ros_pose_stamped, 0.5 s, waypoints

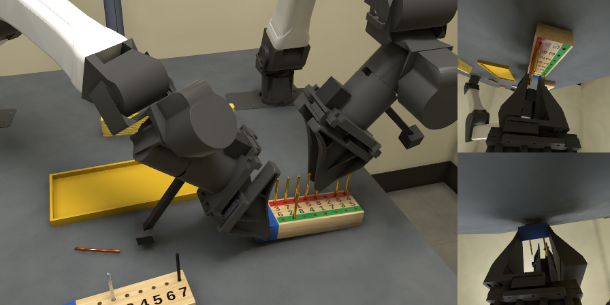R 430 184 24, -10 79 -60, -99 -14 -2, 50. L 408 274 66, 3 -65 -76, 99 11 -5, 18. Camera 900 81 461, -82 12 -56, 15 99 0
right_pose: {position: {x: 0.4302, y: 0.1843, z: 0.0243}, orientation: {x: -0.680, y: 0.583, z: 0.331, w: 0.297}}
right_gripper: {position: 0.0496}
left_pose: {position: {x: 0.4079, y: 0.2741, z: 0.0659}, orientation: {x: 0.620, y: 0.705, z: -0.248, w: 0.239}}
left_gripper: {position: 0.0182}

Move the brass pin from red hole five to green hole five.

right_pose: {position: {x: 0.4299, y: 0.1843, z: 0.0243}, orientation: {x: -0.679, y: 0.584, z: 0.331, w: 0.296}}
right_gripper: {position: 0.0394}
left_pose: {position: {x: 0.4021, y: 0.2654, z: 0.0663}, orientation: {x: 0.622, y: 0.711, z: -0.216, w: 0.247}}
